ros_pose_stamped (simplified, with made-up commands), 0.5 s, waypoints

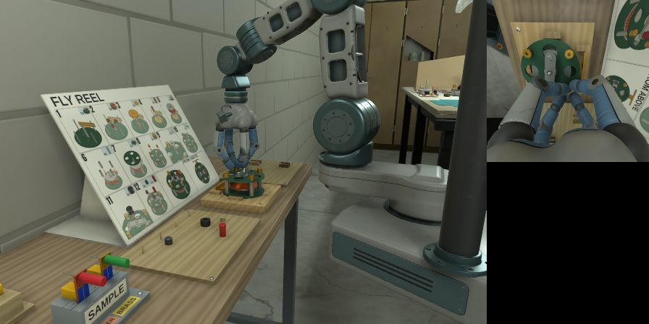R 494 139 78, 0 0 -100, 97 -23 0, 6, tips 0 -9 153, 17 0 157, 0 16 157, -18 0 157. Base. Camera -233 713 317, 75 -62 -25, -64 -77 -1
pose: {position: {x: 0.4941, y: 0.1387, z: 0.0782}, orientation: {x: 0.785, y: 0.619, z: 0.000, w: 0.002}}
gripper: {position: 0.0064}
thumb: {thumb_x: 0.0000, thumb_y: -0.0094, thumb_z: 0.1527}
index: {index_x: 0.0172, index_y: 0.0000, index_z: 0.1571}
middle: {middle_x: 0.0000, middle_y: 0.0161, middle_z: 0.1568}
ring: {ring_x: -0.0177, ring_y: 0.0000, ring_z: 0.1572}
base: {forward: 0.0000, left: 0.0000, turn_left: 0.000}

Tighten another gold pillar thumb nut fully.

pose: {position: {x: 0.4930, y: 0.1396, z: 0.0727}, orientation: {x: 0.783, y: 0.622, z: -0.002, w: 0.002}}
gripper: {position: 0.0232}
thumb: {thumb_x: 0.0000, thumb_y: -0.0213, thumb_z: 0.1563}
index: {index_x: 0.0170, index_y: 0.0000, index_z: 0.1557}
middle: {middle_x: 0.0000, middle_y: 0.0173, middle_z: 0.1553}
ring: {ring_x: -0.0165, ring_y: 0.0000, ring_z: 0.1550}
